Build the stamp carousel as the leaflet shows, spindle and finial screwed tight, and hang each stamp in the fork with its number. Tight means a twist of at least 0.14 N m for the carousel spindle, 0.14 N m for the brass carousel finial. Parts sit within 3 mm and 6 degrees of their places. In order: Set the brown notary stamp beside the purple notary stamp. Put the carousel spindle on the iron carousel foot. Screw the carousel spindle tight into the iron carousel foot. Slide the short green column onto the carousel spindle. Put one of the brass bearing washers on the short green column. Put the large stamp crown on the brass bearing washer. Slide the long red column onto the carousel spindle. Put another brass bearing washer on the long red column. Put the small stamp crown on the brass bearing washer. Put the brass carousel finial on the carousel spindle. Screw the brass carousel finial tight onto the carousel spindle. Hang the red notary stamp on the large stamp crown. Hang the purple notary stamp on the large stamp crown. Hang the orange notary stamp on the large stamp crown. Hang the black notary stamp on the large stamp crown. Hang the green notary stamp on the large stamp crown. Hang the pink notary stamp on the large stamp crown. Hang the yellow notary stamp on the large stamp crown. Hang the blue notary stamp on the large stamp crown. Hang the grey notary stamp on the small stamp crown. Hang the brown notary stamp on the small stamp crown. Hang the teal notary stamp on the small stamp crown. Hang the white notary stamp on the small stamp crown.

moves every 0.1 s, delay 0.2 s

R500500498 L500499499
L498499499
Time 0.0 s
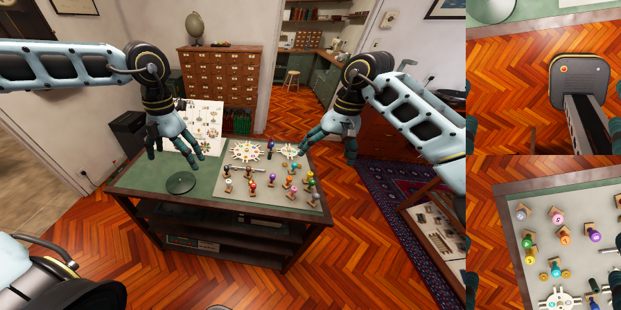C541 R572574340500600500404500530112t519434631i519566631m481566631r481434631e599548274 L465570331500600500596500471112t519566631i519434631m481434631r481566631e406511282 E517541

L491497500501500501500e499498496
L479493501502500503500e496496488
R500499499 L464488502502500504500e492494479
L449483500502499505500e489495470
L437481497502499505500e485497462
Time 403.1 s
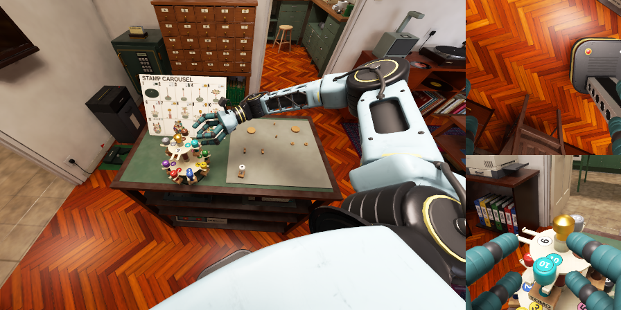C553 R478596348410526464463500593037t519473630i519526631m481526631r481474630e578544327 L377556237500600500590500544112t519566631i519434631m481434631r481566631e409514169 E474552

R565544488500507501500t500500501i500502500m500501501r500499501e547529471
R563547483500507500500t500500501e543525469
R559547480500507500500e536522469
R546542482501505500500e524517477
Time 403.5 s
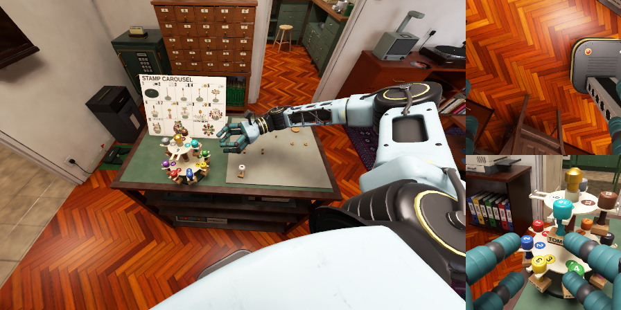C553 R498608346408526472471500596033t519475631i519524631m481525630r481475630e594551319 L377556237500600500590500544112t519566631i519434631m481434631r481566631e409514169 E474552

R532535486501503500500
R517523492
R507511496500501499500
R502503498
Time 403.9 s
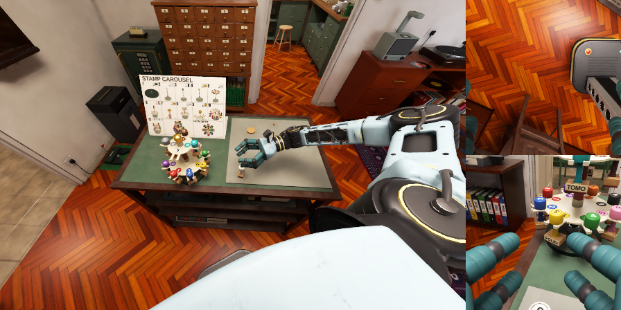C553 R513622341406525477476499597036t519474631i519526631m481526631r481473631e603558311 L377556238500600500590500544112t519566631i519434631m481434631r481566631e409514170 E474552

hold
hold
hold
hold
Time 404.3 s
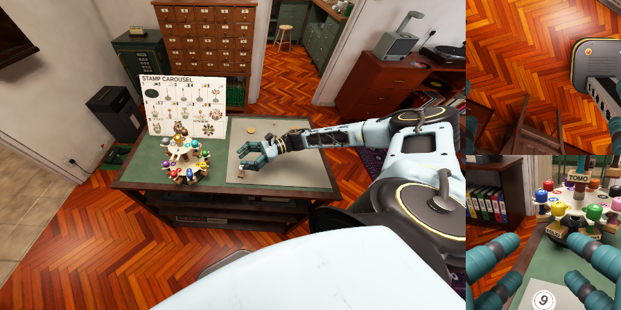C553 R514624341406526478477500597036t519474631i519526631m481526631r481473631e604558310 L377556238500600500590500544112t519566631i519434631m481434631r481566631e409514169 E474552

hold
R499500499
hold
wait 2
R501506500
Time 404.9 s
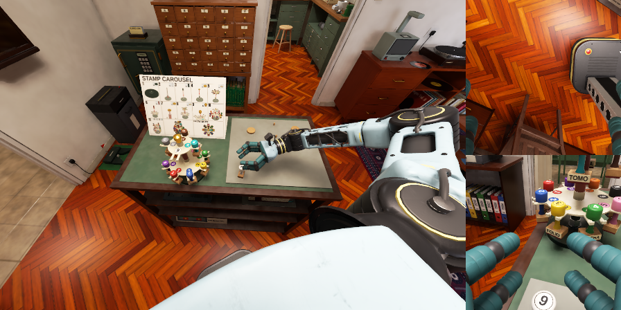C553 R514624341406526478477500597036t519474631i519526631m481526631r481473631e604558311 L377556238500600500590500544112t519566631i519434631m481434631r481566631e409514169 E474552

R501514500500499501500
R501520500
R501523499
R501521499
